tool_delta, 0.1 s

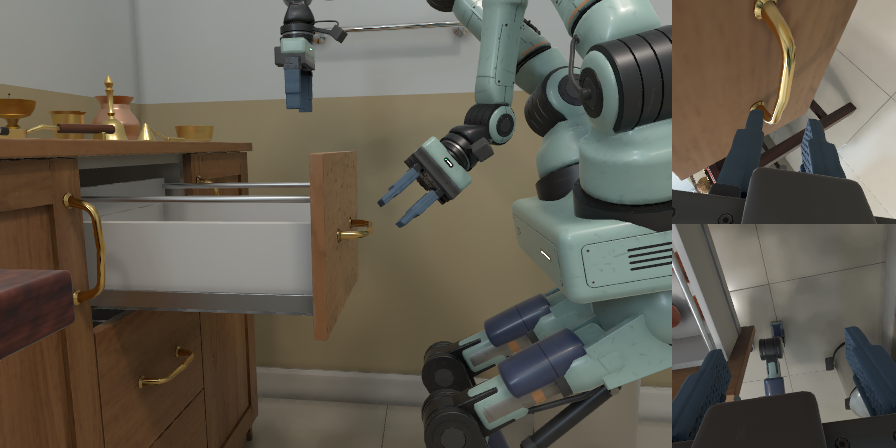R -72 -88 1092, 0 100 0, 16 0 99, 94. L 91 97 811, -74 59 -34, 65 76 -11, 33. Camera 457, 0 14 99, 100 2 0

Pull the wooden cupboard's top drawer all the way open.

R500500500 L478496466488500507522
